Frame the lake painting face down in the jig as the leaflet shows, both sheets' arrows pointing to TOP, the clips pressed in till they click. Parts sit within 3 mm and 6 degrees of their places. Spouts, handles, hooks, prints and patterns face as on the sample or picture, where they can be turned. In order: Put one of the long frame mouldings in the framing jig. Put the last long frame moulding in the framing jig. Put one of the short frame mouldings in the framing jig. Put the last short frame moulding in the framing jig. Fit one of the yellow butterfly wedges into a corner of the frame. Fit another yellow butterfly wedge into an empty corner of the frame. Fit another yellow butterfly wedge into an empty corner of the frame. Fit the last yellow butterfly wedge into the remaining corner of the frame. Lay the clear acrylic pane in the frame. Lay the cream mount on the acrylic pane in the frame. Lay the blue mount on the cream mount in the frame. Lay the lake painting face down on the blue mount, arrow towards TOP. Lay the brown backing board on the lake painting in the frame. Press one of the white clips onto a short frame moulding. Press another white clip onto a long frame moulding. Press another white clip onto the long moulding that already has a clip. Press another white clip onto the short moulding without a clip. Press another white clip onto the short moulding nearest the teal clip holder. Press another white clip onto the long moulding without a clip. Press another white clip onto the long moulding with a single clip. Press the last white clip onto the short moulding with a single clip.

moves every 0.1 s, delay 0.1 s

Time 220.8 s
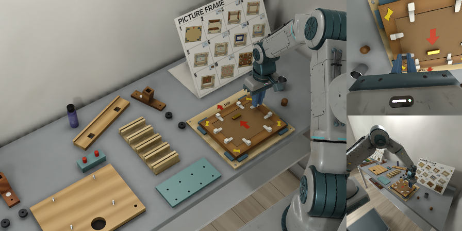C547 R575793540500600500417500444012e596672481

hold
R500500501
hold
hold
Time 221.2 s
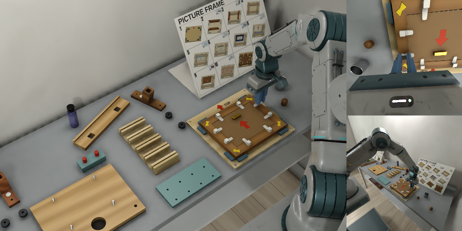C547 R576793542501600500420501440012e596673482

R500504499
R500508499
R500510500
R499507500
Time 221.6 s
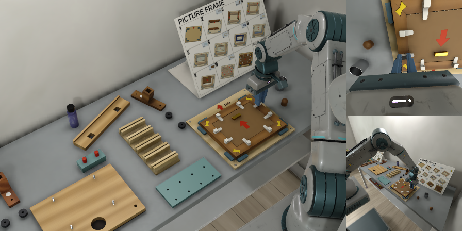C547 R576796542501600500420501440012e596674483

R500504500
hold
hold
hold
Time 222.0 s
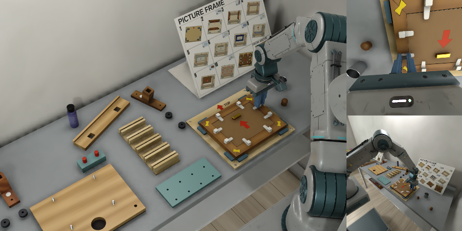C547 R576797542501600500420501440012e596675483

R500504500
R500509500
R500512500
R500515500
R500517500
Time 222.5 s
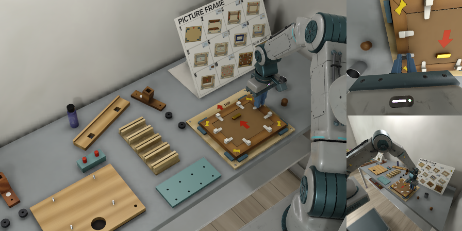C547 R576797542501600501420501440012e595676483

R500519500
hold
hold
R500514500
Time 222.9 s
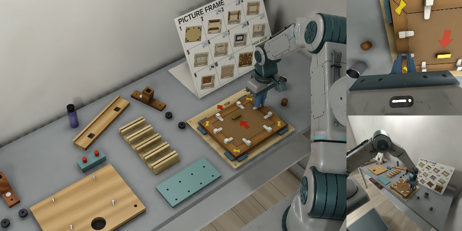C547 R576798542501600500420501440012e595676484

R500510500
R500506500
R500502500
hold
